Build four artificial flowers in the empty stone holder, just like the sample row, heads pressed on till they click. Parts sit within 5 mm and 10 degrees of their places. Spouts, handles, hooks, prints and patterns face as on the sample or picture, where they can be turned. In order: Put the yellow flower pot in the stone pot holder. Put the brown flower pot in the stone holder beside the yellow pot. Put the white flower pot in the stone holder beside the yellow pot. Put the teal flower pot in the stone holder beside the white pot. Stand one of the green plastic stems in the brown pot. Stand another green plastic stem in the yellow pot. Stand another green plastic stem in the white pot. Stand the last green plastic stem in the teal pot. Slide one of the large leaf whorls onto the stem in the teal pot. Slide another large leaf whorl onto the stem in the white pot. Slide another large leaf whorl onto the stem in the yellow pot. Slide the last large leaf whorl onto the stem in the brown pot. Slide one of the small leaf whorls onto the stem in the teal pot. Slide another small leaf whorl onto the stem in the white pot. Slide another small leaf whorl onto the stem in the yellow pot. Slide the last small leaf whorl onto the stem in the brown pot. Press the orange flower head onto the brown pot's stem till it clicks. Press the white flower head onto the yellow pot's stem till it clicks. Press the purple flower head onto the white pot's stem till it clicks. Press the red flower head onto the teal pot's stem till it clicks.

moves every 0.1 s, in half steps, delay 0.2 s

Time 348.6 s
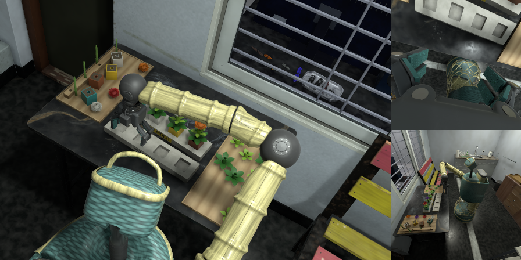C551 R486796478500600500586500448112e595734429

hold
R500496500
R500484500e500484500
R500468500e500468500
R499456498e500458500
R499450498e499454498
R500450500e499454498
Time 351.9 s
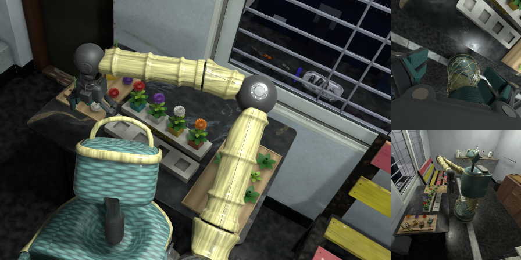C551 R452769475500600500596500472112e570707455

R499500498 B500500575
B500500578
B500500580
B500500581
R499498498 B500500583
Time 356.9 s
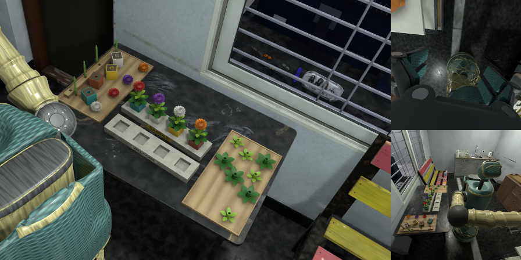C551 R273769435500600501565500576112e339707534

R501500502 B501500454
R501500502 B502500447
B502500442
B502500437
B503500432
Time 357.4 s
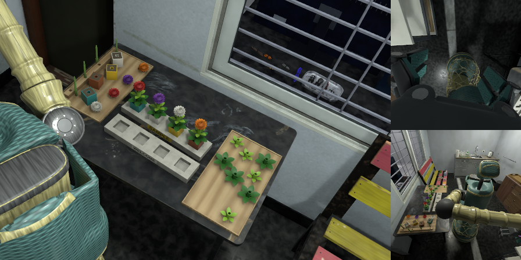C551 R278769456500600501577500564112e360707543

B503500429
R501500502 B503500425
B503500423
B503500420
B503500419
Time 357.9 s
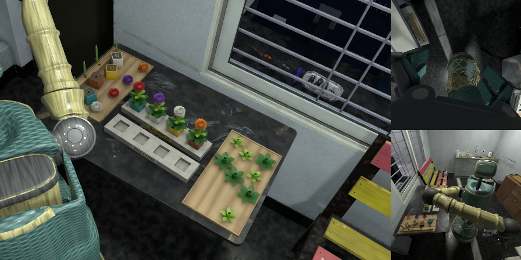C551 R294769488500600500591500542112e396707551

B503500418
B503500417
B503500418
B503500419
B503500421
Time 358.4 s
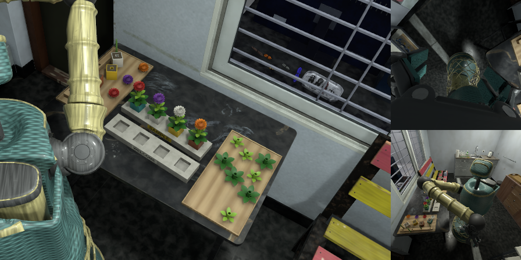C551 R323769519500600500599500512112e439707547

B503500424
B503500428
B503500430
B502500434
B502500440
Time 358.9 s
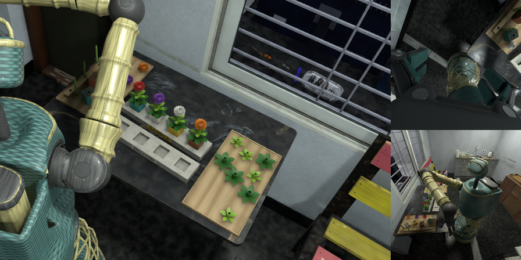C551 R358769539500600500598500482112e478707531

B502500446
B502500451
R497500499 B502500457
B502500464
B501500470
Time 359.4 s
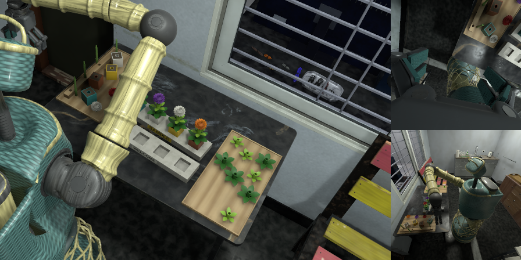C551 R388769546500600500592500460112e502707512

R498500501 B501500477
B501500485
R496500502 B500500492
hold
hold
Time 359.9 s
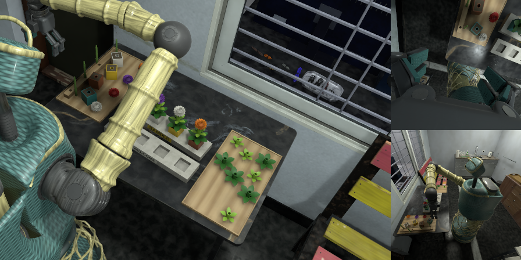C551 R402769548500600500587500451112e512707501

hold
hold
R509508509500506500460
R518518520500512500460
R532532536500518500460
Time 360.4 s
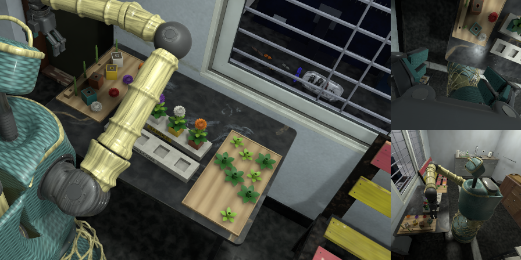C551 R402769548500600500587500450112e512707501

R542542549500526500460
R550548556500532500483
R554552559500532500500
R553554562500532500500
R553554563502534499500
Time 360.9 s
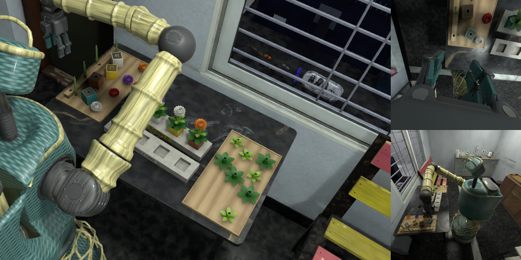C551 R412778558501600500575499434059e516711501

R554552561502534499500
R556552560503534501500
R556554560502534499500
R554554561500534500500
R553554562500534500500
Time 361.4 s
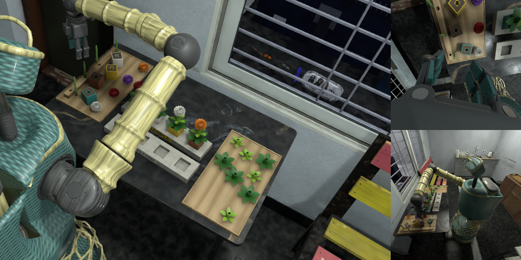C551 R427793575500600500550500413059e521719503

R554554561502534499500
R554552561502532499500
R553552562502532499500
R549550559502522499500
R543546551502512499500
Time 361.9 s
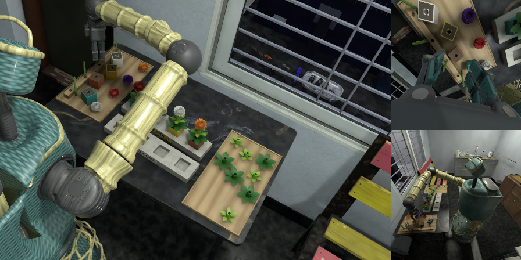C551 R443808592500600499519499402059e523728506

R534534540
R521522526
R509508511
hold
R500498500
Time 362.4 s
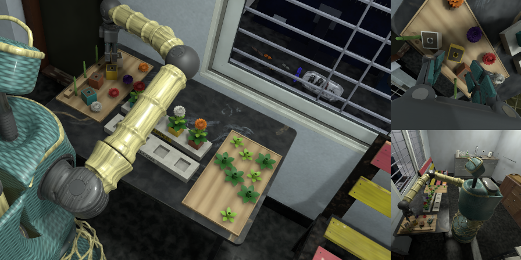C551 R454819604500600500508500400059e523736510

hold
hold
hold
R497508499
R497518499
R499524498
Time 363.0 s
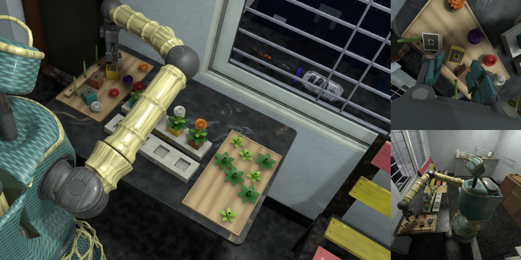C551 R454820605500600500508500400059e523736510

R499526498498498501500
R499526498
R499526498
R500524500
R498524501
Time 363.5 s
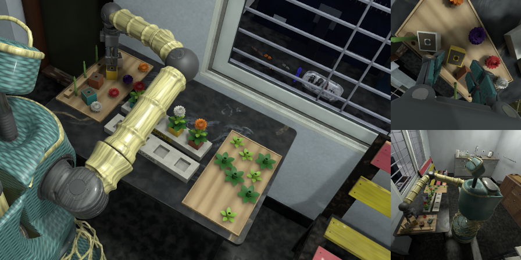C551 R454826604500600499509499400059e523740511

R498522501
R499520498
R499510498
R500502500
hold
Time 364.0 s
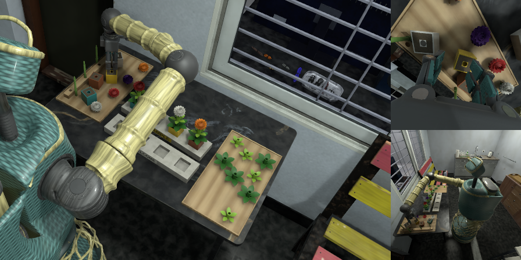C551 R454832604500600499509499400059e523743512

hold
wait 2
R500498487
R503496472
R506498455
R508502446
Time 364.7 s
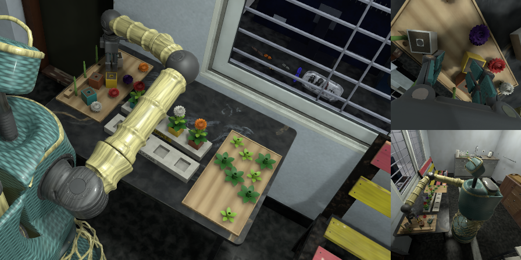C551 R454833602500600499509499400059e524743512

R505506454
R503508468500500500500
R501506484
hold
hold
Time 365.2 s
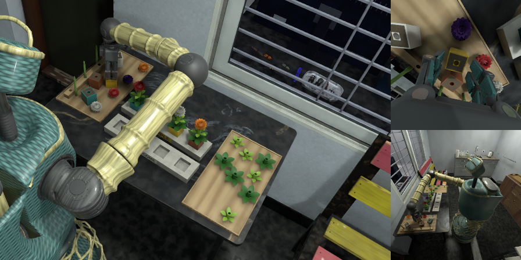C551 R455834591500600500509500400059e531740506

R500500500
hold
hold
R500512500
R496524502
R497530503
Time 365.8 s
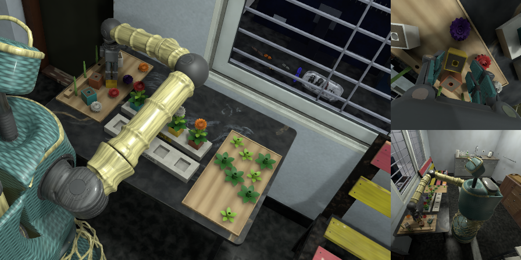C551 R455834591500600500509500400059e531740506

R499532503
R500530500
R499524498
R499514498
hold
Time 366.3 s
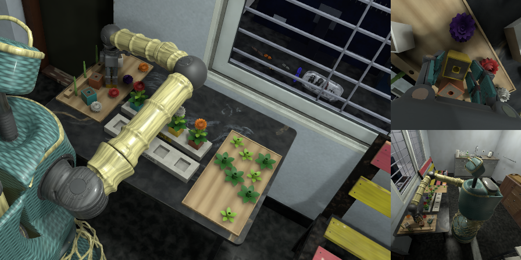C551 R455842591500600500509500400059e530744507

hold
R500500500500500500480
hold
hold
hold
